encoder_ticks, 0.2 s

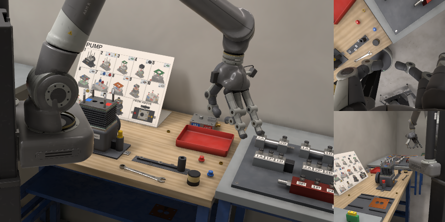R joints -5 16 -21 106 -13 71 41, 537 -107 1051, -2 0 -100, 20 -98 -1, 28, tips 0 -27 158, 30 125 157, 0 24 160, -30 125 157. Torso joints 748. Base. Camera -117 -1213 1596, 36 85 -39, 93 -36 9
1986,2226,1809,3258,1896,2856,2512,28,0,-27,158,30,125,157,0,24,160,-30,125,157,748,0,0,2048

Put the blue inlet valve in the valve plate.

1986,2223,1809,3261,1896,2854,2512,27,0,-26,157,30,125,157,0,24,160,-30,125,157,748,28,1,2099
